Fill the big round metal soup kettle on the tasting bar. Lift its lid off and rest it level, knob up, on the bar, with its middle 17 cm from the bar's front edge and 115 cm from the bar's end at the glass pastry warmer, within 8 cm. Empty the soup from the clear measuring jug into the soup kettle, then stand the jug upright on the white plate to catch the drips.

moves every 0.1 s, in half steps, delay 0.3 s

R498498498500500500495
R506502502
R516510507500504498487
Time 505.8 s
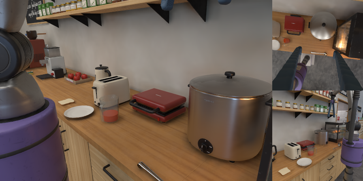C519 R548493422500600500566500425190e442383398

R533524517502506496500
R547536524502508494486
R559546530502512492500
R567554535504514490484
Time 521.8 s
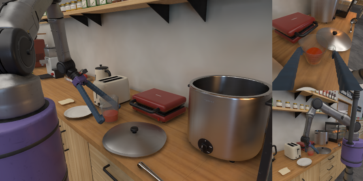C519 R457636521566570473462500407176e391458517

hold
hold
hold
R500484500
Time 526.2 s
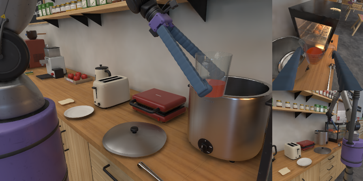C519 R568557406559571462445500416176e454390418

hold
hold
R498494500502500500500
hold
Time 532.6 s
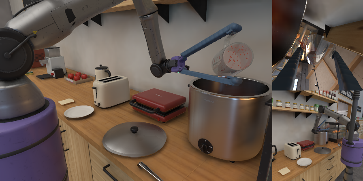C519 R596534428561474425505407537175e499462477

hold
hold
hold
hold
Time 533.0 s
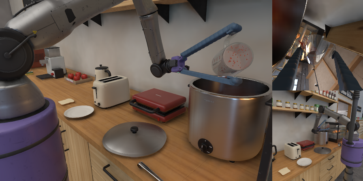C519 R596534428561474425505407537175e499462477

hold
hold
hold
hold
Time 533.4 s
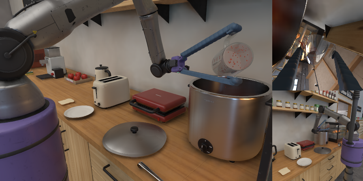C519 R596534428561474425505407537175e499462477

hold
hold
hold
hold
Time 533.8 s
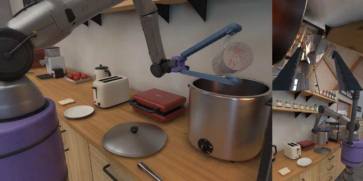C519 R596534428561474425505407537175e499462477

hold
hold
hold
hold
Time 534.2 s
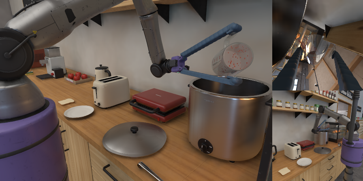C519 R596534428561474425505407537175e499462477

hold
R498498492504500500500
R495502486512500498500
R493506476522502497500
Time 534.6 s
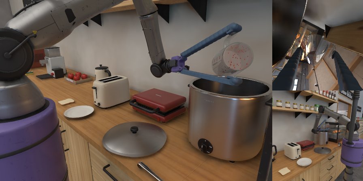C519 R596534428561474425505407537175e499462477

R491506470528502497500
R489506466534506497500
R487504466538508495500
R485502471538510495500
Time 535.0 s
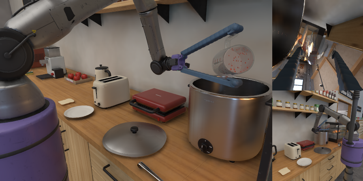C519 R595535424560481422503404526175e498458475

R485498471538510493500
R485498473538510493500
R483500475538508493500
R483502479538508493500
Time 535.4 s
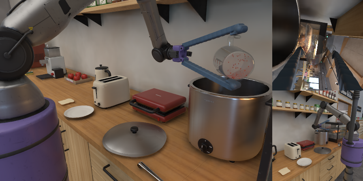C519 R592537418555499417499400500175e493445470

R483504481536510491500
R483506485536510491500
R486508489536510491500
R484508491536510489500
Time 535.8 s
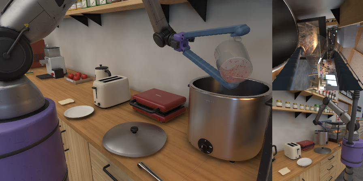C519 R589538413551519416492404473175e488431461

R484510493538510489500
R482514495536508489500
R474514501536508487500
R462514505535508485500
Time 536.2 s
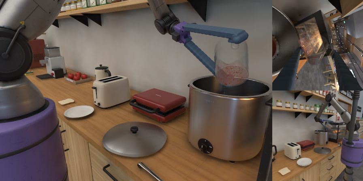C519 R586540411547537420481416450175e482420452

R452512512536508487500
R447512514534510487500
R445512514534510487500
R447514514533510485500
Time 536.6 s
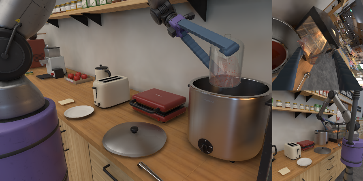C519 R580544412548551429469434432175e474410444

R447514514533510485500
R447514514536510487500
R445514516536510487500
R433514525534510487500
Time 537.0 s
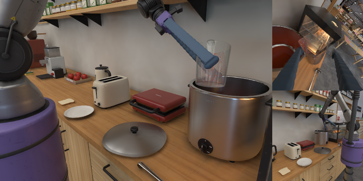C519 R568548415552561440457458420175e463400437

R423514535532508487500
R416516547526506489500
R412516555522506493500
R412516561514506497500
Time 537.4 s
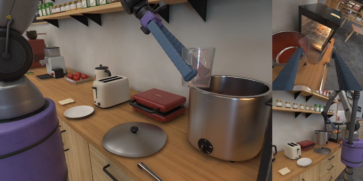C519 R555552420557568453448485416175e450392430

R412514563508504502500
R415512567
R415510567
R415510569
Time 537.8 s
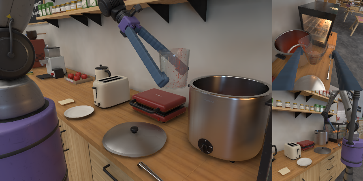C519 R538555431561569460445500416175e439389431

R415510571
R417510569
R417510569
R415510569
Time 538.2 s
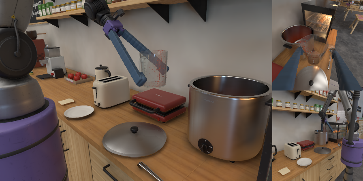C519 R517558448560569461445501417175e430390441

R415510569
R415510569
R417510569
R415510569
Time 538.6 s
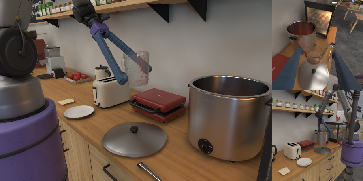C519 R499561463560569461445501417175e422393451

R415510571
R415510571
R415510571
R415510569
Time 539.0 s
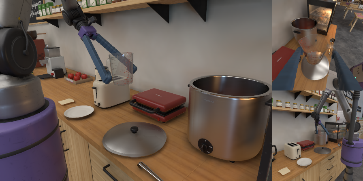C519 R480563478560570461445501417175e412397461

R415510569
R415510571
R415510571
R415510569
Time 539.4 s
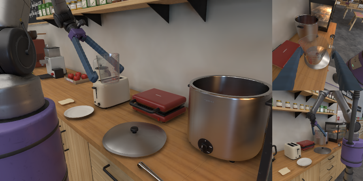C519 R462566493560570460445500417175e402403471

R415510569
R415510569
R415512571
R415512571
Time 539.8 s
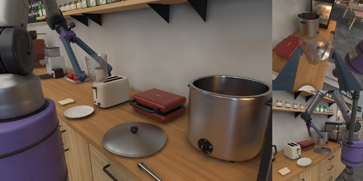C519 R443569508560570460444500417175e391411480

R415514569
R417522567
R420534565
R426554561
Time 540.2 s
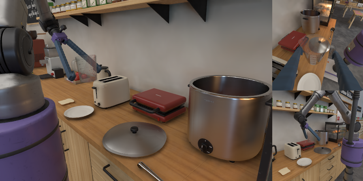C519 R425571524559570460444500417175e381420489

R436570553
R450584540
R459596532
R473604521
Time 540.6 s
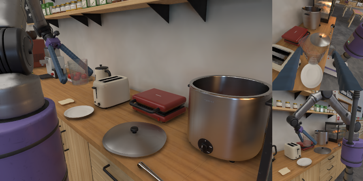C519 R408581537559570460444500417175e371435499

R483606515
R488606508
R488606506
R490594506504498502500
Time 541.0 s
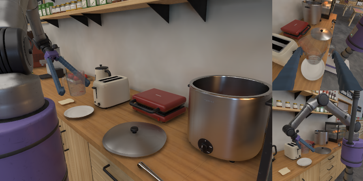C519 R401602543560569459444500417175e363453509

R492576506
R496550502
R498530500
R498512500
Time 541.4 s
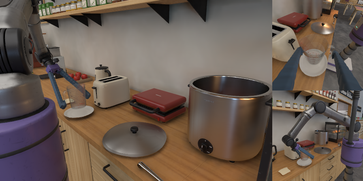C519 R399624545560569460444500417175e360471516

hold
hold
hold
hold
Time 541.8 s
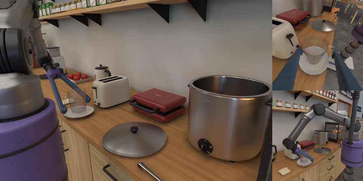C519 R398631546559570461445501417175e359476518

hold
hold
hold
hold
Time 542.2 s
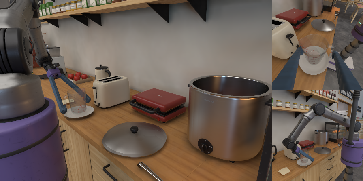C519 R398631546559571461445500417175e359476518

hold
hold
hold
hold
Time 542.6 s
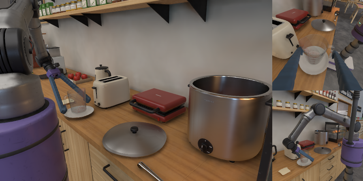C519 R398631546559570461445500417175e359476518

hold
hold
hold
hold
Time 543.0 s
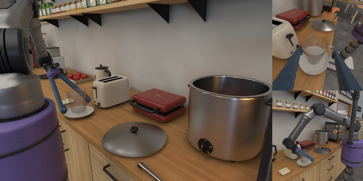C519 R398631546559570461445500417175e359476518

hold
hold
R498500498
R496504496
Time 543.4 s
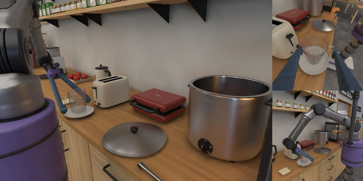C519 R398631546559570461445500417175e359476518

R496508496
R498508498
R498508500
R498508500
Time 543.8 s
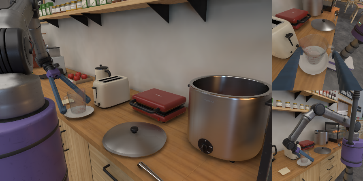C519 R398632545559570461445500417175e359476518

R500506498
R500506498
R500508498
R500496500
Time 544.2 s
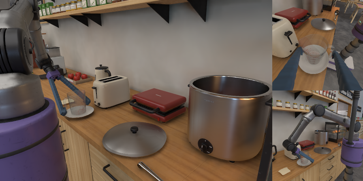C519 R398634545559570461445500417175e358479519

hold
R500498498
hold
hold
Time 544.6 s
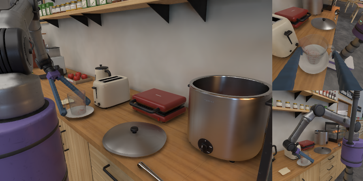C519 R398635545559571461445500417175e359479519

hold
R500498498500500500515
hold
hold
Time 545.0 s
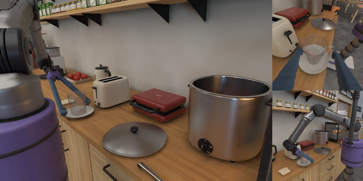C519 R398635545559571461445500417175e359479519

hold
hold
hold
hold
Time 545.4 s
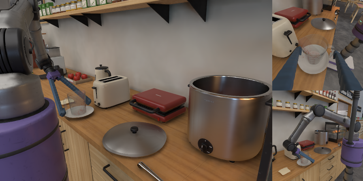C519 R398635545559571461445500417190e359479519

hold
R488492506
R475488515
R457484526
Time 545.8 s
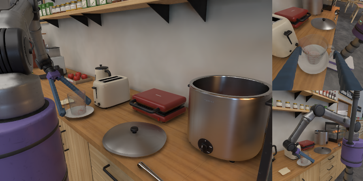C519 R398635545559571461445500417190e359479519

R445476536
R438460542
R438444540
R445428534
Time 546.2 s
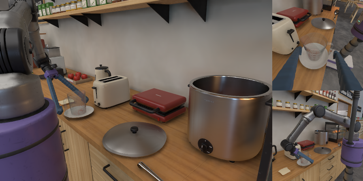C519 R391632549559571461445500417190e356481518

R455420528
R465426523
R475438517
R482458511
